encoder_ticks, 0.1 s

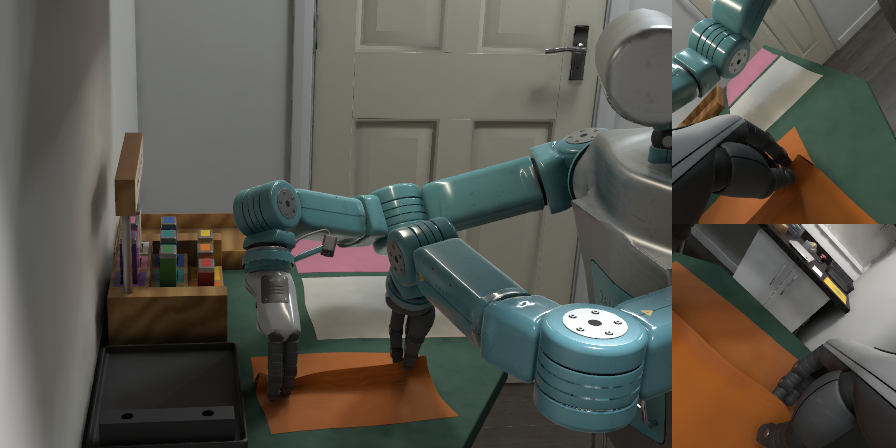R joints 87 12 -52 65 81 -81 -43, 627 -16 815, 0 0 -100, 7 100 0, 29, tips 15 23 125, 21 63 126, 4 71 125. L joints 104 29 -86 109 98 -57 -18, 461 -8 832, 0 0 -100, 8 100 0, 0, tips 17 -58 120, 21 -70 125, 4 -63 125. Torso joints 133. Base. Camera 796 1111 1416, -19 -93 -32, -98 19 4
3035,2179,1452,2788,2971,1121,1561,29,15,23,125,21,63,126,4,71,125,3237,2382,1065,3288,3166,1397,1847,0,17,-58,120,21,-70,125,4,-63,125,133,0,0,2048

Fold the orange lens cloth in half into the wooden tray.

3032,2179,1452,2787,2971,1123,1559,24,15,24,125,21,57,126,4,70,125,3237,2382,1066,3288,3167,1397,1847,0,17,-65,117,21,-62,123,4,-59,122,133,0,0,2048
